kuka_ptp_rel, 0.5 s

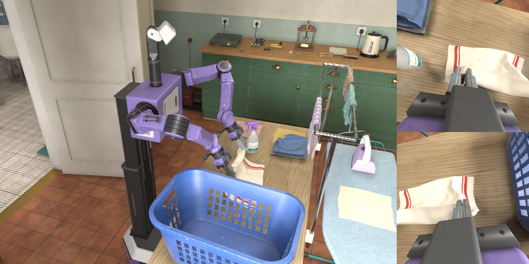R joints 116 30 41 122 -114 -62 126, 501 -131 959, 55 -1 -83, -2 -100 0, 2. L joints 102 41 56 121 -114 -71 116, 507 131 958, 55 -1 -83, -2 -100 0, 15. Torso joints 841. Base. Camera 761 -1435 2032, -27 80 -53, 95 31 -1

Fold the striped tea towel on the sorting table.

R: PTP_REL {A1 0.60, A2 0.81, A3 -0.51, A4 7.22, A5 2.74, A6 -2.80, A7 3.38}
R: GRIP(0.0)
L: PTP_REL {A1 0.95, A2 1.78, A3 -2.09, A4 7.63, A5 2.89, A6 -3.33, A7 3.96}
L: GRIP(11.0)
SET_torso({t1 -1.1})
